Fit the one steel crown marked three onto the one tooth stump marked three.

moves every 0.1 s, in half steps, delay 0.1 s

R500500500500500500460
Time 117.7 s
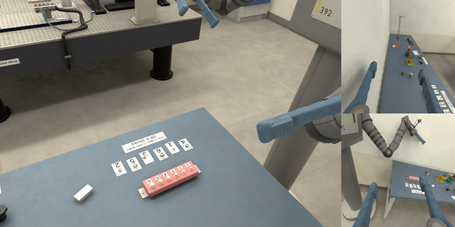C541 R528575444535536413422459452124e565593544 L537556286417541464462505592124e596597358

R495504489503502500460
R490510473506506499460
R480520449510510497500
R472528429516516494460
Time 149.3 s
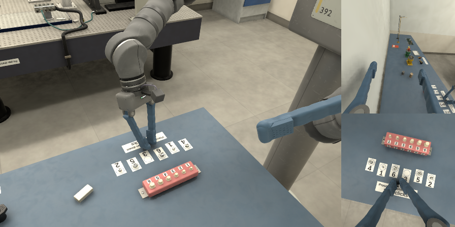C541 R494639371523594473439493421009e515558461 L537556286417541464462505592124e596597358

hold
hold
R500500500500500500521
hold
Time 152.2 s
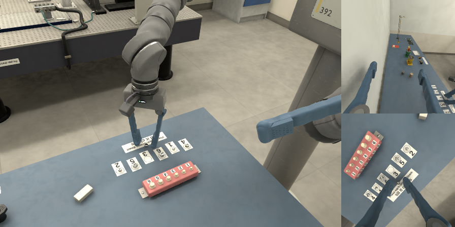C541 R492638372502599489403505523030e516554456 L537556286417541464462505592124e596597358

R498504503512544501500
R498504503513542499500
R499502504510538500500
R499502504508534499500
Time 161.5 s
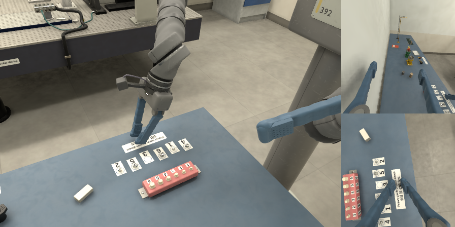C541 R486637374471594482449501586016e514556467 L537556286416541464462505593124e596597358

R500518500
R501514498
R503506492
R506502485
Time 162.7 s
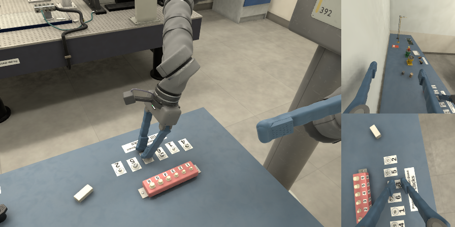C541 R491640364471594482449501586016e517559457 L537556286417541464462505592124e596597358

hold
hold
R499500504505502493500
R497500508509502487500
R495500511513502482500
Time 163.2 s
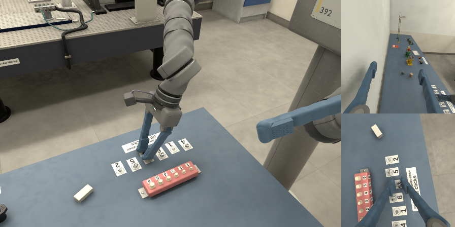C541 R492640363472594483449501586016e517559456 L537556286417541464462505592124e596597358

R498502510511502481500
R496502512512502479500
R496502512512500479500
R498502510512500479500
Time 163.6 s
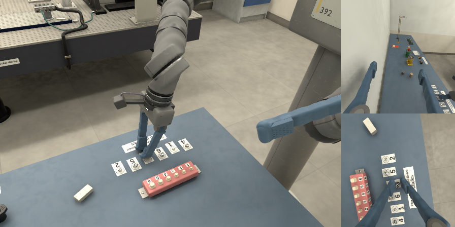C541 R491640365482598490450500587016e518557452 L537556286417541464462505592124e596597358

R496502512511500481500
R498502510508500486500
R496500512
R496500512
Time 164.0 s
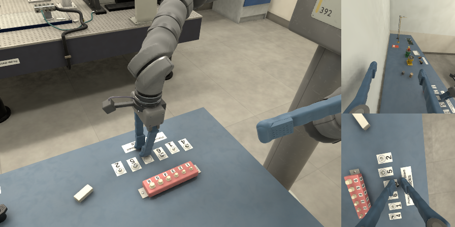C541 R490640367494600497450500587016e519556447 L537556286417541464462505592124e596597358

R496500512
hold
R498500503
hold
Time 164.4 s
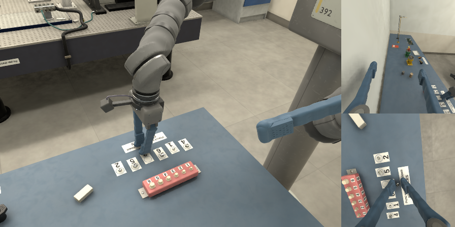C541 R490640369495600497450500587016e519556448 L537556286417541464462505592124e596597358

hold
R501490498
R502480504
R504474530509500504500
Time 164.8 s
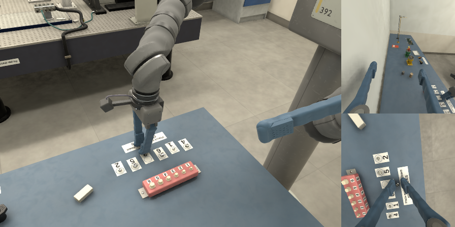C541 R490640369495600497450500587016e519556448 L537556286417541464462505592124e596597358

R506476561520500507500
R511482589528500510500
R513488607532500513500
R516496616534500514500
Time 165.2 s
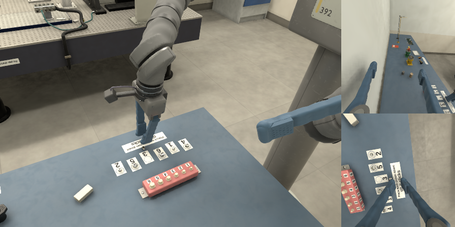C541 R491636378491599506451491586016e516551453 L537556286416541464462505593124e596597358

R516500616535502513500
R515502611534502511500e491478530
R515502601532502510500e494484523
R511502581528500510500
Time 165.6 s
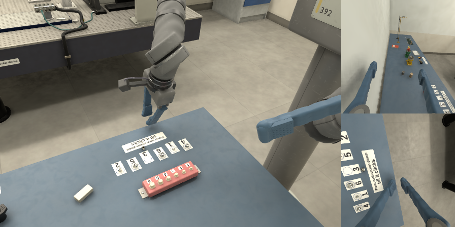C541 R493635397483595525453470583016e514546460 L537556286416541464462505593124e596597358

R508502562521500508500
R505502538
hold
hold
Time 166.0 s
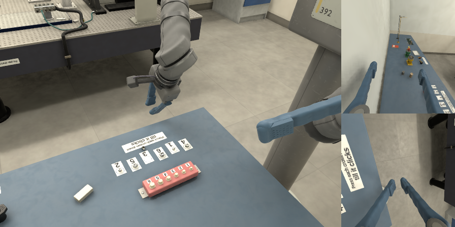C541 R494636410478590537455457578016e513544462 L537556286416541464462505593124e596597358

hold
R500500490501492496492
R499498484500484490500
R498498474499472484500
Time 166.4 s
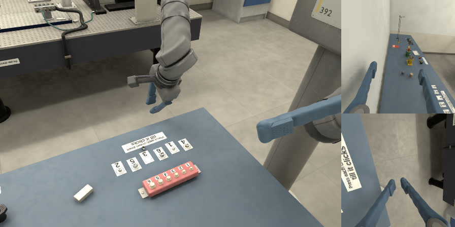C541 R495636410478590537454457577016e513544462 L537556286417541464462505592124e596597358

R497498469498466482500
R498498464498462479500
R496498463499460477500
R496498463499460477500
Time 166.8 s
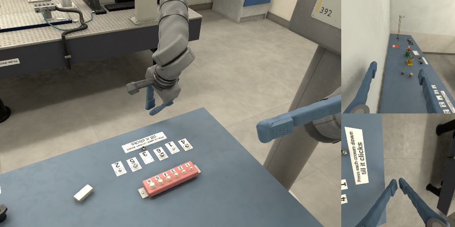C541 R494635405481592533436463567006e513543460 L537556286417541464462505592124e596597358

R498498464499460477500
R497498466498460479500
R497498466498460479500
R497498466499460477500
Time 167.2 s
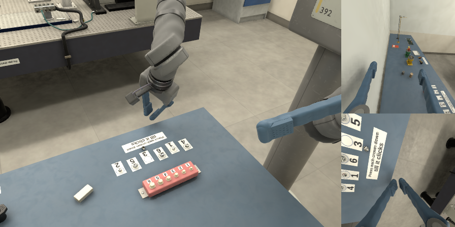C541 R494635399486595529417473549006e514543457 L537556286417541464462505592124e596597358

R498498464499462477500
R498498464499462477500
R500498466498460479500
R499498467496460478500
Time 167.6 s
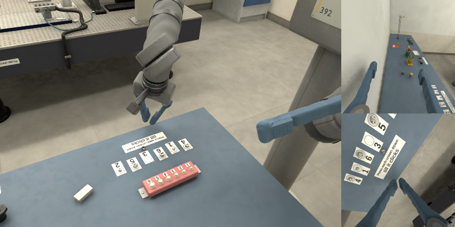C541 R493635392493596526405486528006e516543452 L537556286417541464462505592124e596597358

R499498467498460479500
R497498466499460477500
R499498467499460477500
R499498467499460477500
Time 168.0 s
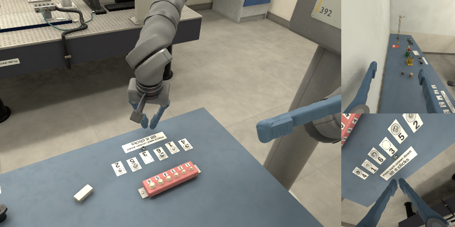C541 R493634387500597525400499503006e518544446 L537556286417541464462505592124e596597358

R497500469498460479500
R496502468498460479500
R496502468498460479500
R496502470499462480500
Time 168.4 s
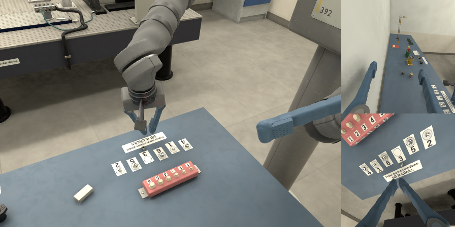C541 R493634381508597525403513479006e523546436 L537556286417541464462505592124e596597358

R496500470498464482500
R498502479499472484500e592554401
R499500487e583548417
R502500494e554530450
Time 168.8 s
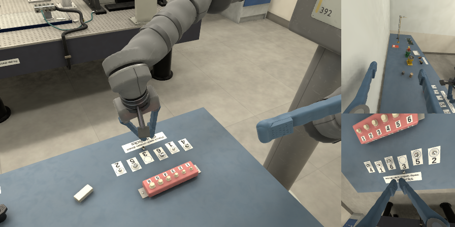C541 R492634376514595526412524459006e534552422 L537556286417541464462505592124e596597358

Re521510481
hold
hold
R499500502
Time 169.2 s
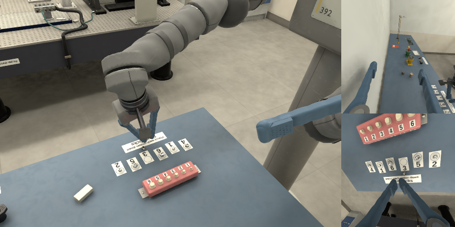C541 R493634375515595527413526457006e541556416 L537556286417541464462505592124e596597358

hold
hold
R498502499500502503500e474486523
R498500496500508507500
R497498493498516510500
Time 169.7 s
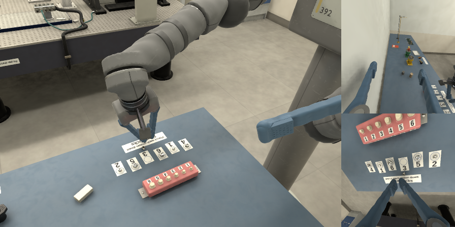C541 R492635375514595527413525457006e540556416 L538556286417541464462505592124e596597358

R497498490496524517500
R496500488495530521500
R496500485494532525500
R496500485494534525500
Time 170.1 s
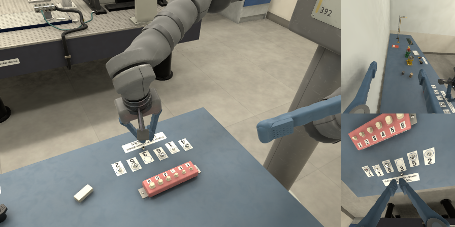C541 R492635374509597524407516468006e531550426 L537556286416541464462505593124e596597358

R497500483494534525500
R496502488494536525500
R498502486494536525500
R496504488494536525500
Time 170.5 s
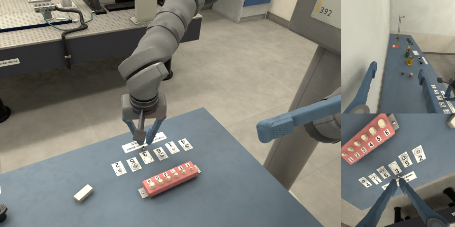C541 R491635371498598521401500488006e527547430 L537556286416541464462505593124e596597358

R498504489494534525500
R498506489494534525500
R499506492494534525500
R500508493494536525500
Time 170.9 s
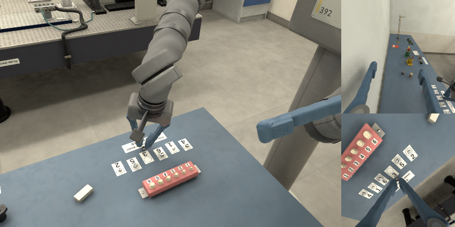C541 R491635369487597519402485510006e525546432 L537556286416541464462505592124e596597358

R501510496496536527500
R501510498496536527500
R503510500497534525500
R503510500496534524500
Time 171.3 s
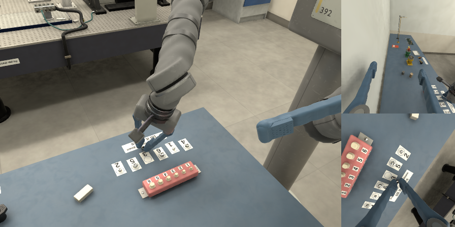C541 R491637368476595520410470531006e526547432 L537556286417541464462505592124e596597358

R503510500496530524500
R502508501497528522500
R500506503498518513500
R502502501
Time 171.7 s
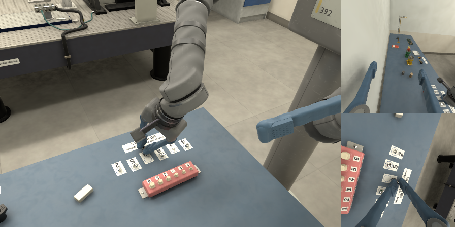C541 R491639368467591523422459548006e527548430 L537556286417541464462505592124e596597358

hold
hold
hold
R500502500502500501500
R500504497
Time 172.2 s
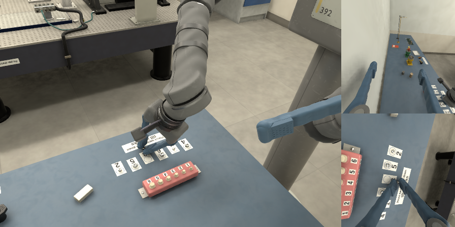C541 R491639369465591524425458551006e528548429 L537556286417541464462505592124e596597358

R500506497496500495500
R500504500491500489500
R498504503489500485500
R498502503489500485500
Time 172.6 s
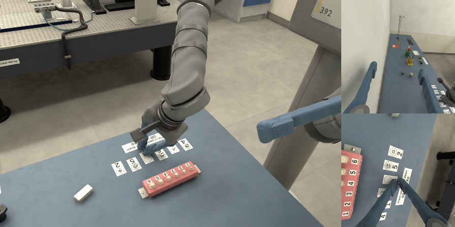C541 R491640368467592523425460552006e527549430 L537556286417541464462505592124e596597358

R496502502490500486500
R496502502489500488500
R496502502489500485500
R496504502488500482500
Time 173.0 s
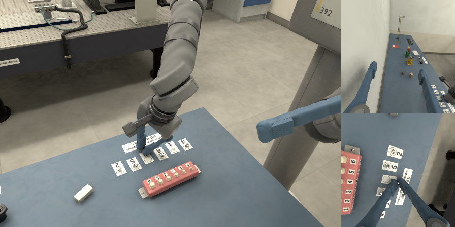C541 R491640369475595517422470554006e524549434 L537556286416541464462505593124e596597358

R495504504487500481500
R496504502485500480500
R498504503485500480500
R499504502485500480500
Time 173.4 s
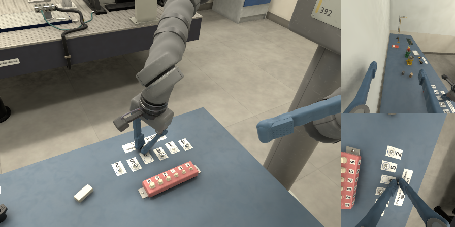C541 R490640369486599509419484556006e522551440 L537556286416541464462505593124e596597358

R498504503487500484500
R496504502490500486500
R496504502494500491500
hold
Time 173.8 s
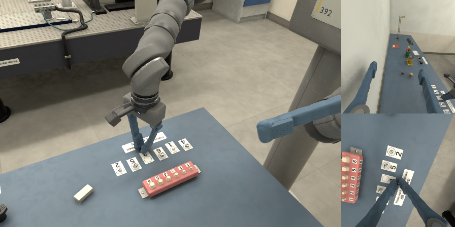C541 R490640369497600501418497557006e520552444 L538556286416541464462505593124e596597358

hold
hold
hold
hold
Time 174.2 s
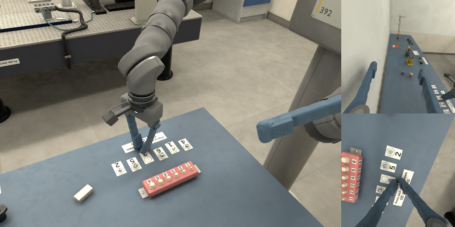C541 R490641370500600500418500557007e520553444 L537556286417541464462505592124e596597358

R500500500500500500504
R499500502498502499500
R498500503
hold
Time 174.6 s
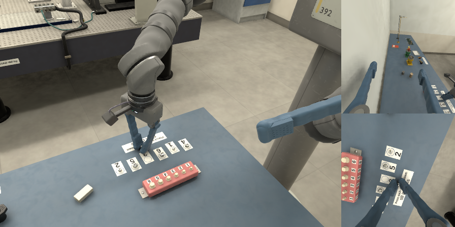C541 R489641370500600500418500557007e520553444 L537556286417541464462505592124e596597358

R499500502500500500500
hold
hold
R500498500
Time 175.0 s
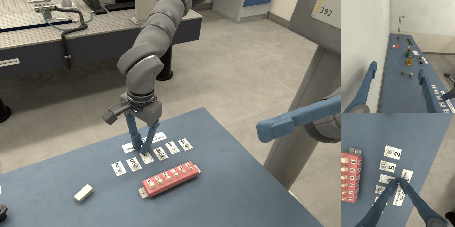C541 R489641370500600500418500557011e520553445 L537556286417541464462505592124e596597358

R501494498
R501490498
R501484498
R500480500
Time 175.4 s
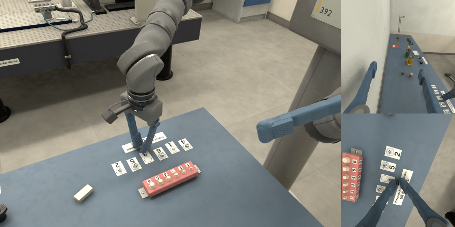C541 R489640370500600500418500557011e520553445 L537556286417541464462505592124e596597358

hold
R500492500
hold
hold
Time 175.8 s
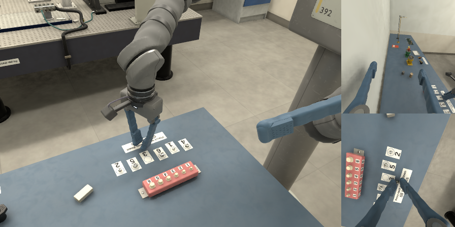C541 R489637370500600500418500557011e519551445 L537556286417541464462505592124e596597358

R500498500500486500505
R501498498500474500500
R501498498500462500500
R502500497500456500500
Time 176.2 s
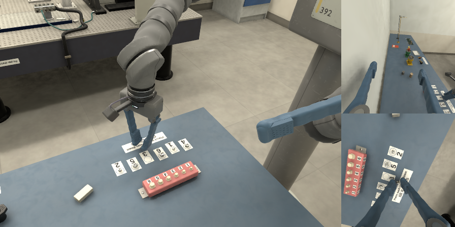C541 R490637370500600500413500549016e519551445 L537556286417541464462505592124e596597358

R501500496500452500500
R501500496500452500500
R502498497500452500500
R504498498500452500500
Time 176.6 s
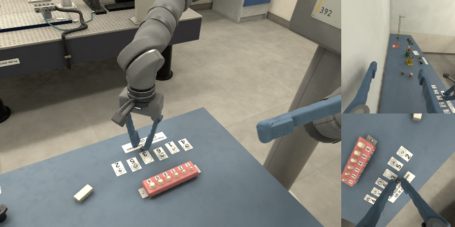C541 R490637369500600500403500523016e519550444 L537556286417541464462505592124e596597358

R504500498500452500500e500502500
R502500497500452500500e501504498
R501500498500452500500
R501500498500452500500
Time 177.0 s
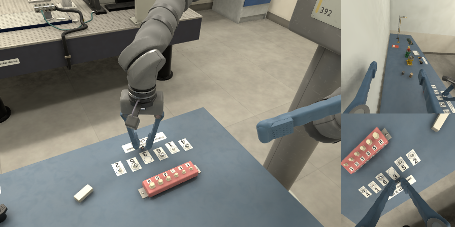C541 R490637369500600500400500494016e519550444 L537556286417541464462505592124e596597358

R503500500500452500500
R503500500500452500500
R503500500500452500500
R501500498500454500500
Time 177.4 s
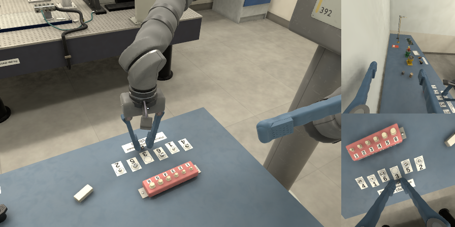C541 R491637369500600500406500465016e519549444 L537556286417541464462505592124e596597358

R501500498500454500500
R501500498500452500500
R502500501500452500500
R502500501500452500500
